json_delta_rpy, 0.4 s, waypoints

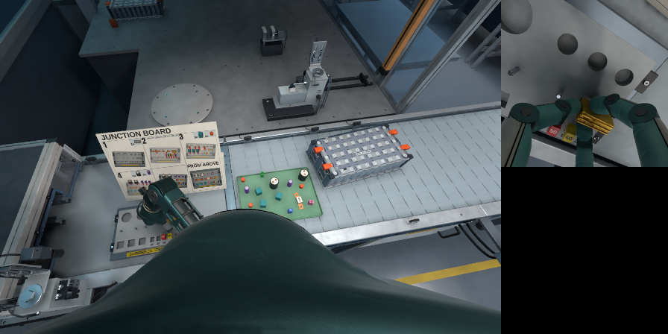R 333 290 58, -6 -2 -100, 9 -100 2, 14, tips 0 -14 151, 14 8 151, -14 8 152. Base. Camera 96 -5 843, 50 -4 -87, -8 -100 0

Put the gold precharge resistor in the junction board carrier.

{"arm": {"position": {"x": -0.5, "y": -0.8, "z": -5.1}, "rotation": {"roll": 0.0, "pitch": -0.1, "yaw": 0.0}, "grip": 0.01, "thumb": {"thumb_x": -0.5, "thumb_y": 0.7, "thumb_z": -0.3}, "index": {"index_x": -7.0, "index_y": -1.0, "index_z": -2.6}, "middle": {"middle_x": 9.4, "middle_y": -2.5, "middle_z": -4.4}}}
